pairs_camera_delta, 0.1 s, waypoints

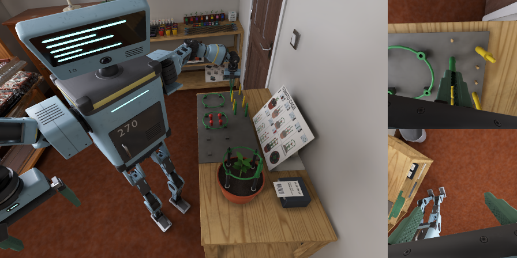R -311 196 425, 11 70 70, -70 56 -45, 110. L 278 -324 1466, 8 69 72, 97 12 -22, 6. Base. Camera 973, -9 -69 -72

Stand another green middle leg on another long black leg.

R: position x=+0 y=+0 z=+0 rotation rx=+0.3 ry=-0.3 rz=+0.2 | L: position x=-1 y=-11 z=-11 rotation rx=+0.1 ry=-0.1 rz=+0.1 grip=-6 | base forward=+0 left=+0 turn_left=+0.0
